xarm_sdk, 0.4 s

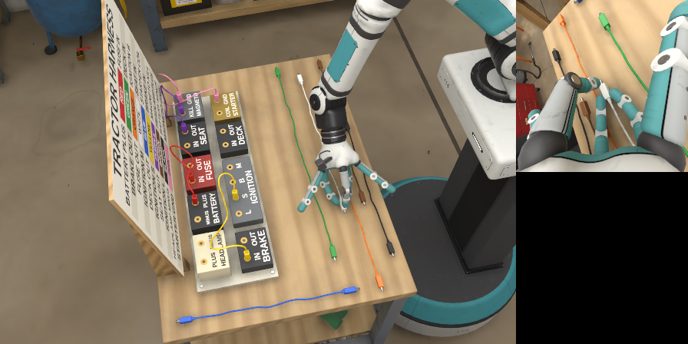R 459 126 24, -1 70 -71, 2 -71 -70, 22, tips 0 -18 146, 111 -36 131, 13 15 147, -12 14 147, -112 -37 130. Base. Camera 731 747 1171, -6 -55 -84, -98 18 -5
arm.set_servo_cartesian([459.3, 125.8, 24.0, -135.6, -0.1, 1.3])
arm.set_gripper_position(116)
arm.move_thumb(0.0, -17.7, 146.0)
arm.move_index(111.1, -36.0, 130.8)
arm.move_middle(12.7, 15.3, 146.8)
arm.move_ring(-12.4, 14.0, 146.5)
arm.move_little(-112.5, -36.6, 129.5)
base.move(0.0, 0.0, 0.0)

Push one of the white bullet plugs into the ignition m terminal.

arm.set_servo_cartesian([458.9, 124.7, 42.9, -135.6, -0.1, 1.3])
arm.set_gripper_position(91)
arm.move_thumb(0.0, -17.8, 146.2)
arm.move_index(113.3, -36.7, 128.1)
arm.move_middle(10.2, 14.4, 146.4)
arm.move_ring(-10.3, 14.3, 146.2)
arm.move_little(-112.5, -36.8, 129.2)
